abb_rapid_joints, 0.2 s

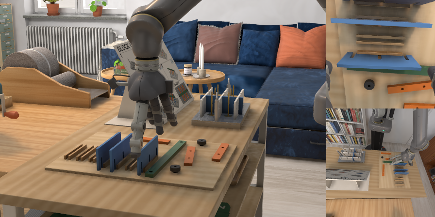R joints -48 37 -17 95 -3 58 93, 534 334 863, 0 -1 -100, 13 -99 1, 152, tips 0 -92 176, 30 121 161, 0 90 178, -30 121 161. Torso joints 696. Camera -26 1428 1264, 41 -87 -26, -90 -43 -1
MoveAbsJ [-48.0,37.5,-16.9,95.0,-2.8,58.3,93.0], vmax, fine, tool0;
g_MoveTo 152.3;
Set_thumb [0.0,-92.4,175.9];
Set_index [30.3,120.7,160.6];
Set_middle [0.0,90.4,178.0];
Set_ring [-30.3,120.7,160.6];
Set_torso [696.4];

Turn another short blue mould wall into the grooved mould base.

MoveAbsJ [-47.7,38.7,-16.6,95.3,-1.9,56.4,93.3], vmax, fine, tool0;
Set_thumb [0.0,-92.5,175.9];
Set_index [30.3,124.7,156.6];
Set_middle [0.0,90.5,177.9];
Set_ring [-30.3,124.7,156.6];
